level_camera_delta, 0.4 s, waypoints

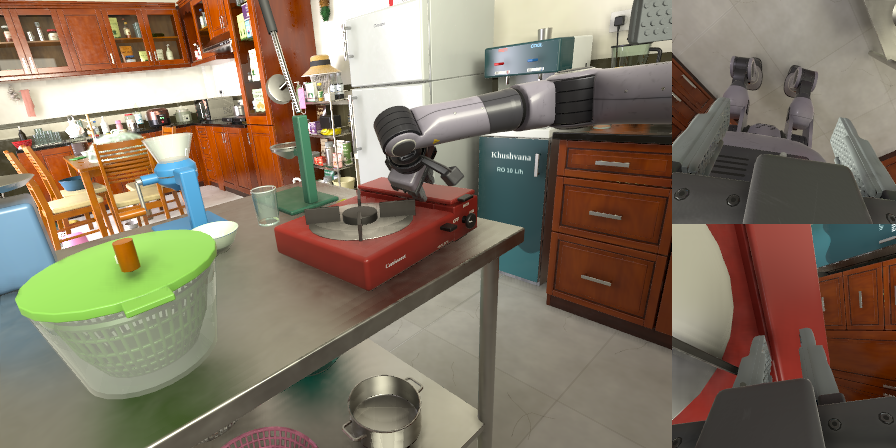R 151 221 752, 32 65 69, 51 -73 45, 29. L 163 -12 169, 0 100 0, 12 0 99, 94. Camera 338, -4 35 94, 99 11 0

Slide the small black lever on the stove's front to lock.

R521497457465503525471 L500500500
